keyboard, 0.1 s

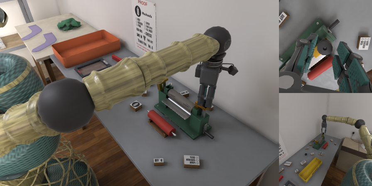R 216 528 633, -1 100 1, -41 1 -91, 41. Camera 722, -4 61 79, 100 6 0

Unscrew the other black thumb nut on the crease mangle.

> f6
